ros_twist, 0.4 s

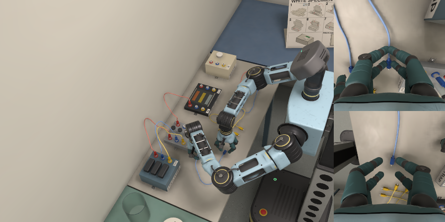R 368 135 62, -1 3 -100, 100 8 -1, 25, tips 19 -21 131, 19 21 131, -19 21 131, -19 -21 131. L 491 216 40, 0 0 -100, 99 14 0, 0, tips 19 3 131, 19 -6 132, -19 -11 131, -19 10 130. Base. Camera -4 1067 1615, 38 -51 -77, -88 -45 -13

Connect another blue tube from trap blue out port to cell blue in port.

right_twist: {linear: {x: 0.004, y: 0.004, z: -0.002}, angular: {x: 0.00, y: 0.00, z: 0.00}}
right_gripper: {position: 0.025}
right_thumb: {thumb_x: 0.000, thumb_y: 0.000, thumb_z: 0.000}
right_index: {index_x: 0.000, index_y: 0.000, index_z: 0.000}
right_middle: {middle_x: 0.000, middle_y: 0.000, middle_z: 0.000}
right_ring: {ring_x: 0.000, ring_y: 0.000, ring_z: 0.000}
left_twist: {linear: {x: 0.004, y: 0.003, z: 0.002}, angular: {x: 0.00, y: 0.00, z: 0.00}}
left_gripper: {position: 0.001}
left_thumb: {thumb_x: 0.000, thumb_y: 0.000, thumb_z: 0.000}
left_index: {index_x: 0.000, index_y: 0.000, index_z: 0.000}
left_middle: {middle_x: 0.000, middle_y: 0.000, middle_z: 0.000}
left_ring: {ring_x: 0.000, ring_y: 0.000, ring_z: 0.000}
cmd_vel: {linear: {x: 0.000, y: 0.000}, angular: {z: 0.000}}
